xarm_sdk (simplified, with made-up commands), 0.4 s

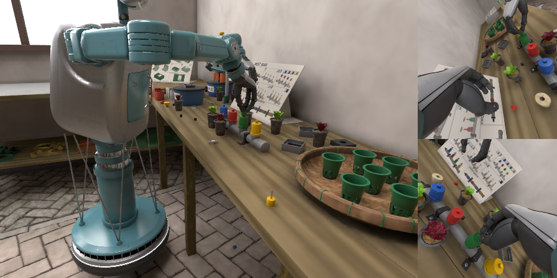R 584 -74 878, 1 1 -100, 72 69 1, 2, tips 16 40 122, 23 55 124, 6 58 125. L 584 221 920, 0 0 -100, -80 61 0, 32, tips 15 -24 124, 23 -70 125, 7 -70 125. Base. Camera 585 -961 1078, -14 93 -34, 99 15 1
right.set_servo_cartesian([584.1, -74.5, 878.1, 179.5, 0.0, 133.7])
right.set_gripper_position(14)
right.move_thumb(15.9, 39.7, 122.4)
right.move_index(23.2, 54.9, 124.0)
right.move_middle(6.1, 57.8, 125.1)
left.set_servo_cartesian([583.6, 220.7, 919.8, -180.0, -0.1, -127.3])
left.set_gripper_position(279)
left.move_thumb(15.3, -23.6, 124.4)
left.move_index(23.4, -70.3, 125.4)
left.move_middle(6.7, -70.0, 125.0)
base.move(0.0, 0.0, 0.0)

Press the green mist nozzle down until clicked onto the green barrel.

right.set_servo_cartesian([582.6, -76.1, 867.4, 180.1, 0.1, 133.7])
right.set_gripper_position(4)
right.move_thumb(16.2, 46.6, 120.5)
right.move_index(22.9, 53.1, 123.5)
right.move_middle(6.4, 52.4, 123.0)
left.set_servo_cartesian([584.0, 220.7, 919.4, -180.0, -0.2, -127.3])
left.set_gripper_position(277)
left.move_thumb(15.4, -23.5, 124.4)
left.move_index(23.4, -70.4, 125.4)
left.move_middle(6.7, -70.1, 125.0)
base.move(0.0, 0.1, 0.0)
